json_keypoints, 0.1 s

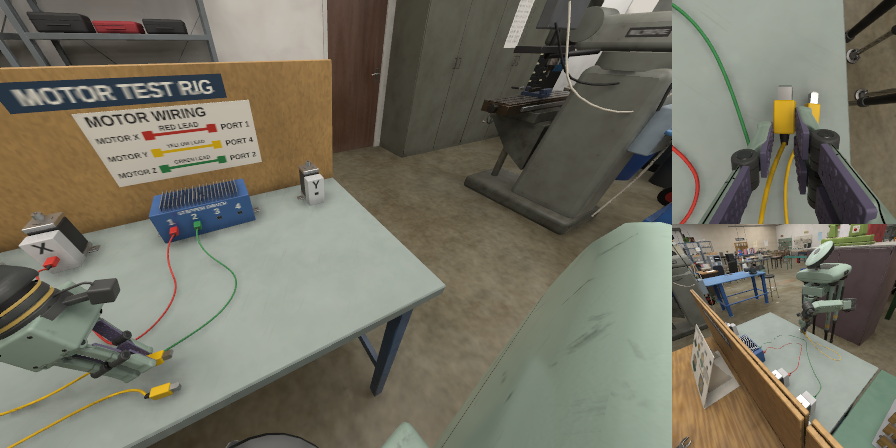R 539 107 944, -21 -29 -93, -96 25 14, 17. Base. Camera 224 -53 1339, 62 -48 -62, -61 -79 0
{"arm": {"points": [564.8, 141.3, 1056.5, 557.2, 102.1, 941.8, 521.7, 111.2, 947.0]}, "base": [0.0, 0.0, 0.000]}

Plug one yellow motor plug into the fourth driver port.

{"arm": {"points": [565.3, 141.5, 1064.8, 549.0, 104.1, 951.5, 529.8, 109.1, 954.4]}, "base": [-0.1, 0.0, 0.000]}
